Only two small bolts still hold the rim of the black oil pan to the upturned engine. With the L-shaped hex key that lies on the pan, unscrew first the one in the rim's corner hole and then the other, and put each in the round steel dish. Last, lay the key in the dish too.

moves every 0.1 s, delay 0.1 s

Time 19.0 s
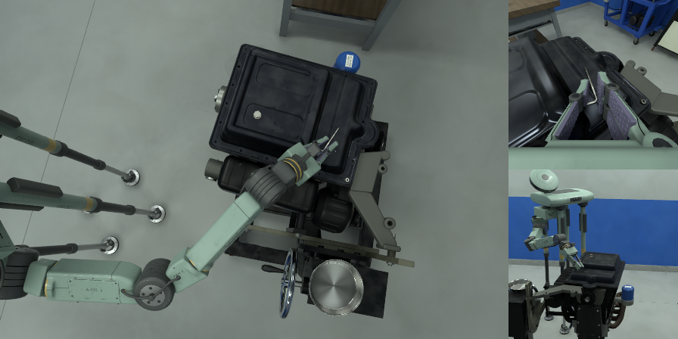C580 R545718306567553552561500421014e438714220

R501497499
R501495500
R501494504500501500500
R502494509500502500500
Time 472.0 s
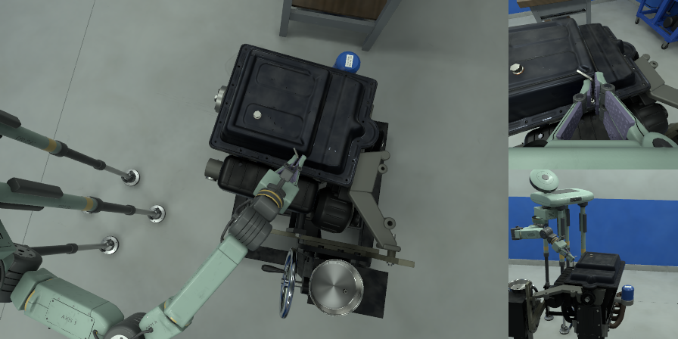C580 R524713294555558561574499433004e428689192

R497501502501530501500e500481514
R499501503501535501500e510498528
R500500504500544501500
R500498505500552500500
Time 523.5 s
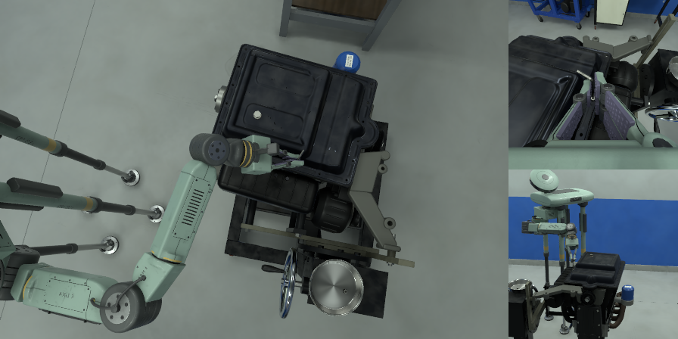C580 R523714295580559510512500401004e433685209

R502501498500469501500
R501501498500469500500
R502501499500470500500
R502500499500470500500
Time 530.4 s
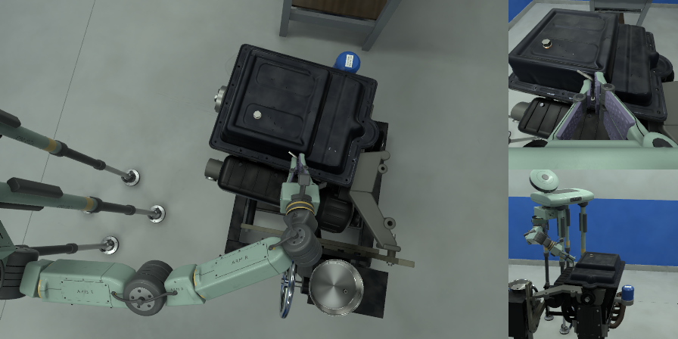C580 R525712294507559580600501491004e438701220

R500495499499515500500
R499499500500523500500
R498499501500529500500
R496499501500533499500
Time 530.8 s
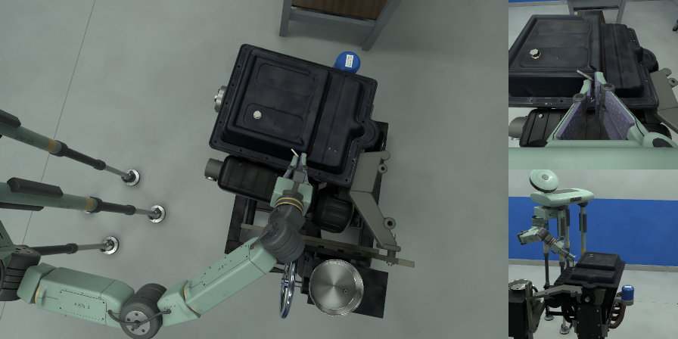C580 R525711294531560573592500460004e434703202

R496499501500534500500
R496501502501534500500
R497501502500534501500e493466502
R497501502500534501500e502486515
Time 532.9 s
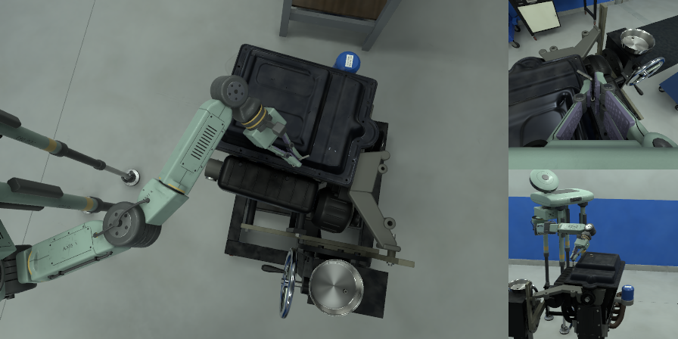C580 R523713297564559450439500421004e431687255

R500504500
R500503500
hold
hold
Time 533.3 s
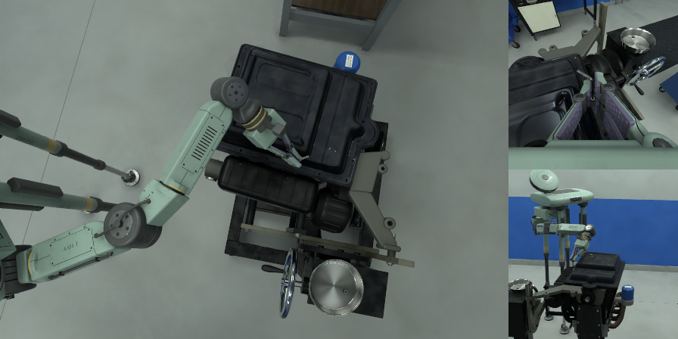C580 R523714297564559450439500421004e431687254

R500501500500496501500
R500501499500490501500
R500500498501483501500
R500500498501478501500
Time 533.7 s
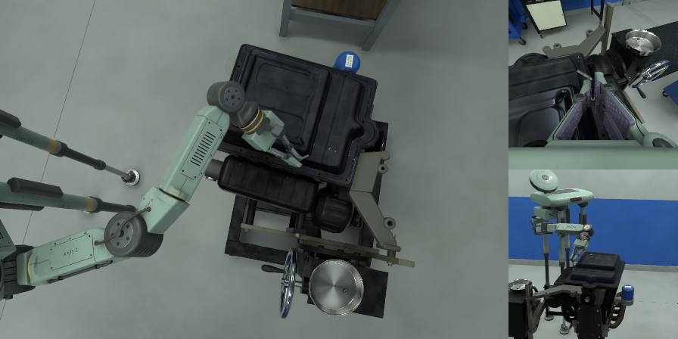C580 R523714296570559460450500413004e433685244

R500500498500474500500
R500500498500471500500
R500500497500469500500
R500500497500469500500
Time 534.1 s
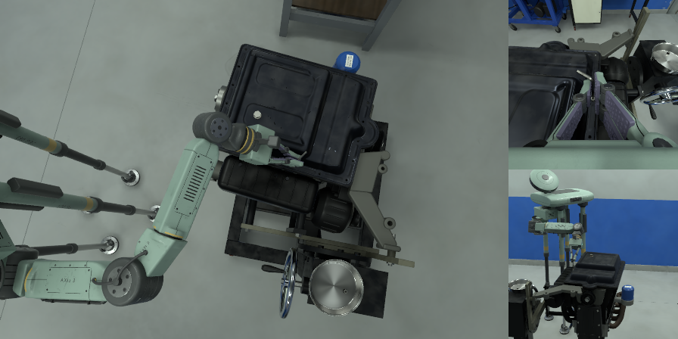C580 R523714296580559491489500401004e434683220

R500500498500469500500
R501500498500469501500
R501500498500469501500
R501501498500469500500
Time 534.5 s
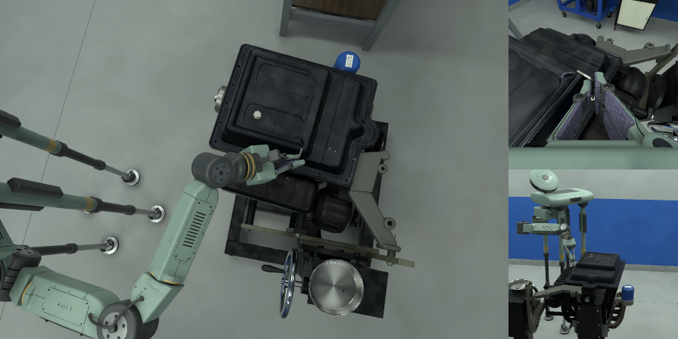C580 R523714295575560527534500406004e431688201

R501500498500469500500
R502500499500470500500
R503500499501469499500
R502500498501469499500
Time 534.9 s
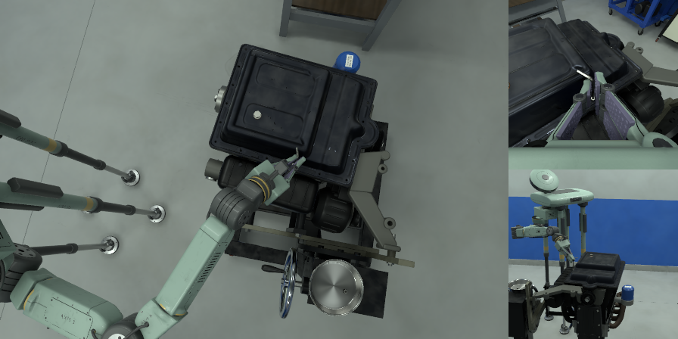C580 R524714294556560558572501430004e430698193

R503500498500469500500
R503500500500470500500
R503501500500472499500
R502501500500474499500
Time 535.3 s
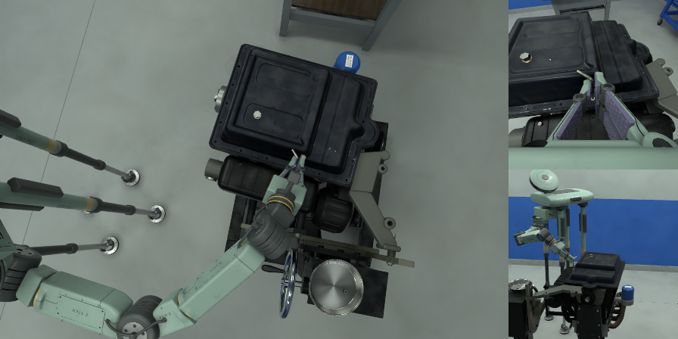C580 R525714293525559577595502468004e435706204

R502500500500479499500
R501499501500484499500
R500496501499492499500
R500492500499499499500
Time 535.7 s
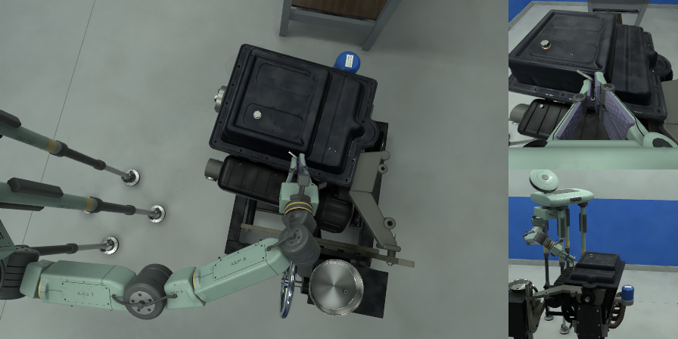C580 R525713293506559581600501491004e438701220

R500492500499508500500
R500496499500516500500
R499498499500523500500
R498499500500529500500
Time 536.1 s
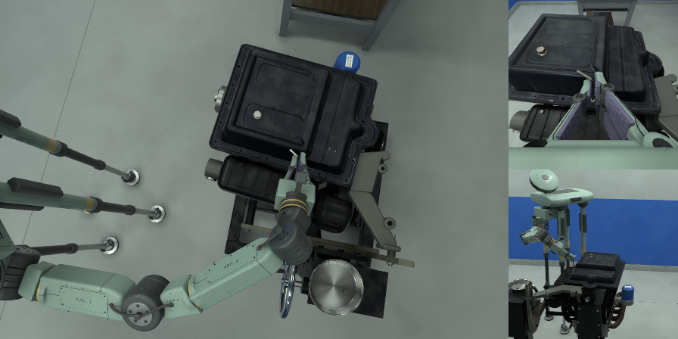C580 R525711293523560577596501471004e436704206

R497499501500533500500
R496500501500533500500
R497501501500533500500
R497501502500533500500e493465501
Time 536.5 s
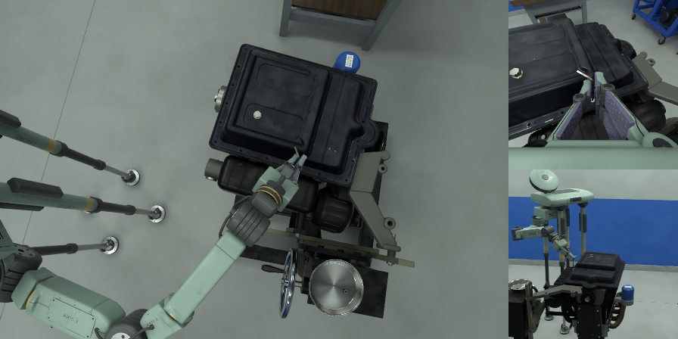C580 R524711294556560557571500430004e430693194

R497500502500533500500e501485512
R499500503500539501500e511502531
R500501503500550501500e515497556
R500499505500556500500
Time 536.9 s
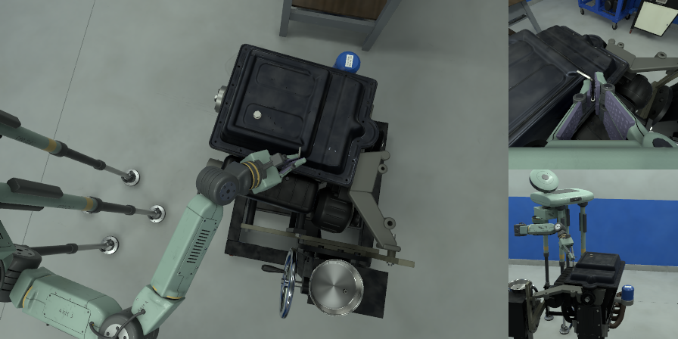C580 R523712295578561517521500402004e433689206

R500497504500555499500
R499498504499550499500
R499500503499540500500
R498501502500529500500
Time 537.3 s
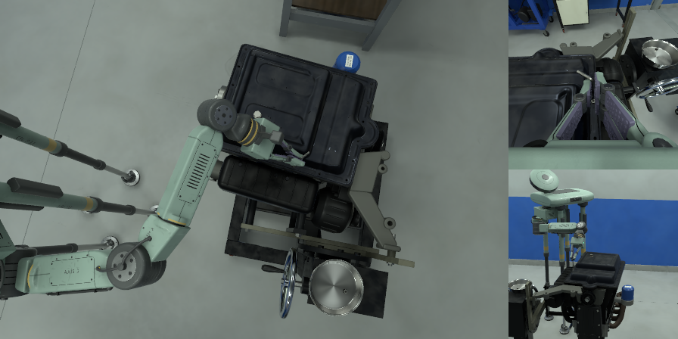C580 R524711297571559462453500412004e434686243

R498502500500517500500
R499502500500509500500
hold
hold
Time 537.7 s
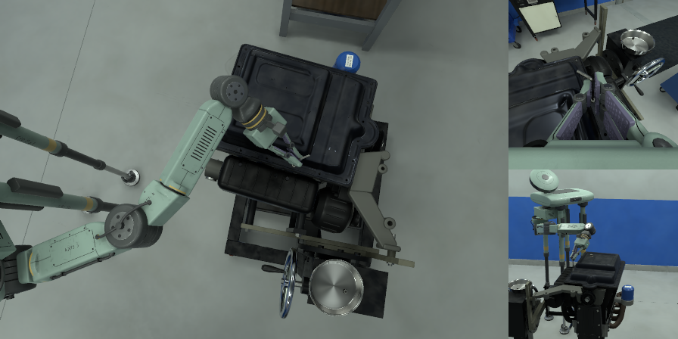C580 R524711297564559450438500421004e431688255

hold
R499503500
R499505500499500500500
R500505500
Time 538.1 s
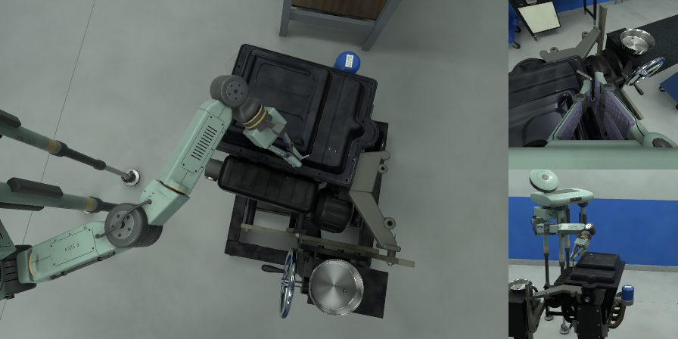C580 R523712297564559450439500421004e432688255

R500504500
R500503500
R500503500500499500500
R500502500500495501500
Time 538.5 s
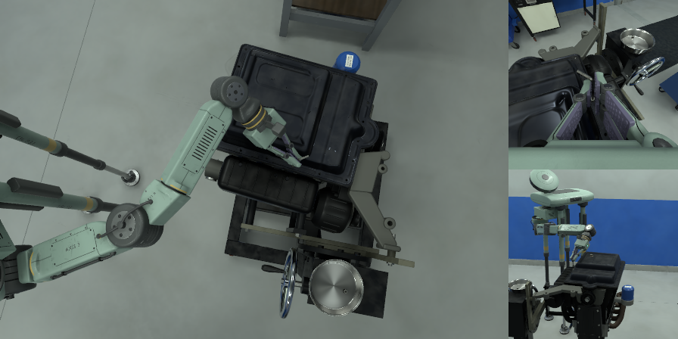C580 R523714297564559450439500421004e432689254

R500501499500490501500
R500500498501484500500
R500500498501478500500
R500500498500474501500
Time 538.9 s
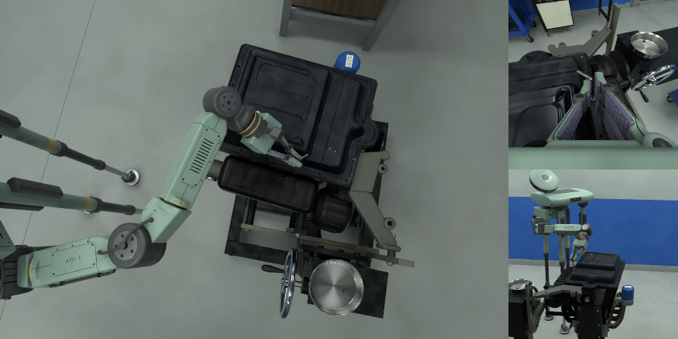C580 R523714296574559466458500409004e435687238

R500500498500471501500
R500500497501469500500
R500501497501469500500
R500501497500469501500
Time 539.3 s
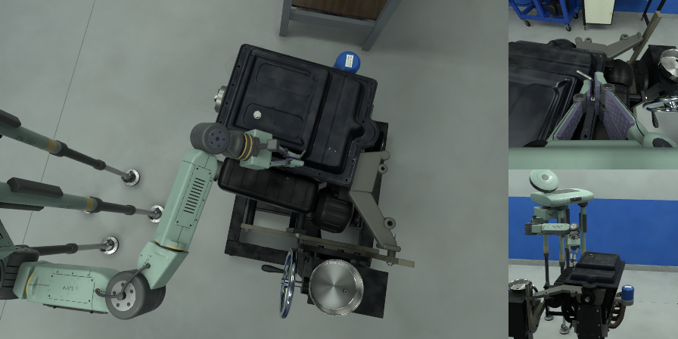C580 R523714295581559501500500400004e434687214

R501500498500469501500
R501501498500469500500
R501501498501469500500
R502501498501470501500
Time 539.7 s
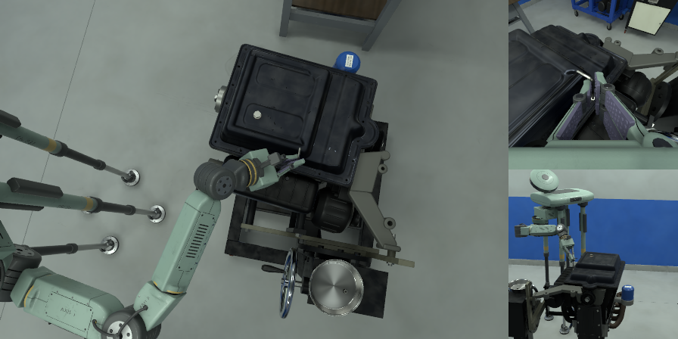C580 R523714294572559536545500411004e431693197

R502500498500470500500
R503500499500469499500
R503500499501469499500
R503500499500470500500
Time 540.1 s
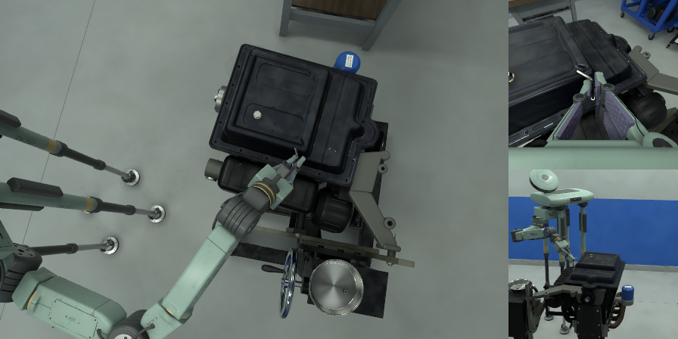C580 R524714294549559564579501439004e432703194

R503501499500470500500
R503500500500470499500
R502500500500473499500
R501501501500479499500
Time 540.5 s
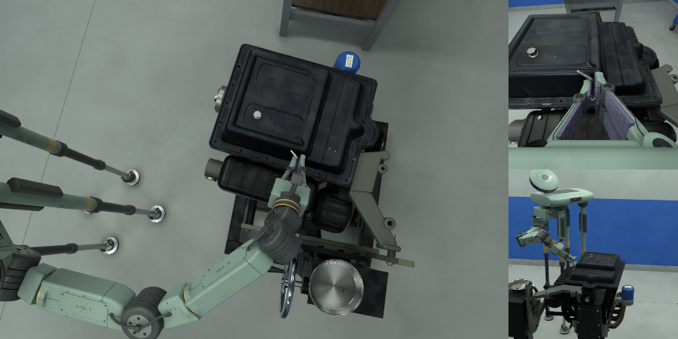C580 R525714293518559579597501477004e436706209

R501500501500485499500
R501495501500492499500
R500491500499499500500
R500492500499508500500
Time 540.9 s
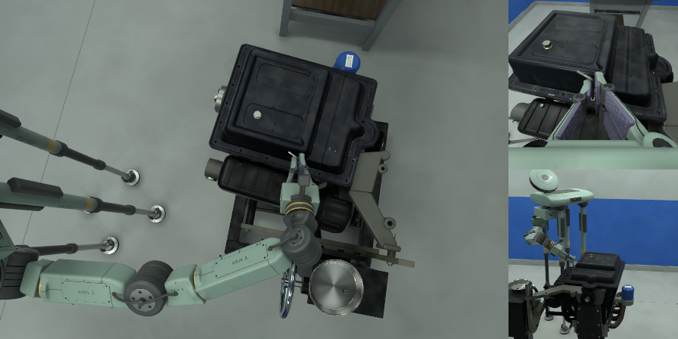C580 R525712293507558581600501491004e438701220

R500497499499516500500
R499499499500523500500
R498499500500529499500e489505451
R496499501500532499500
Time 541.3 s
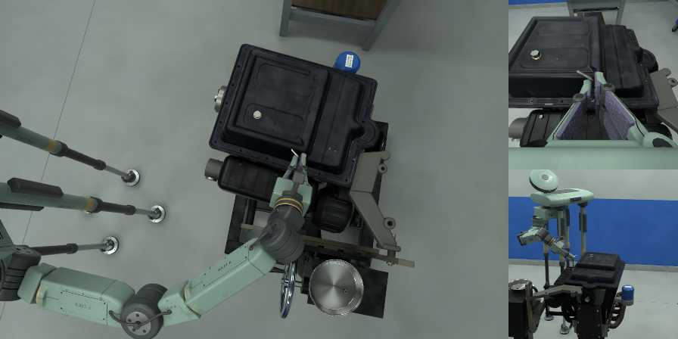C580 R525711293532560574592500460004e434705202

R496500501501534500500
R497501502500534501500e491474487
R497500502500534501500e496473502
R497500503500535500500
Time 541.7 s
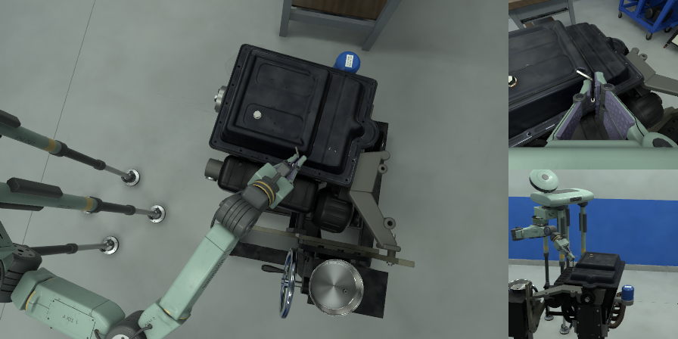C580 R524711294563559550562500421004e430695194

R498500503500541500500
R499500503500546501500
R500499504500550500500
R501499503499552500500
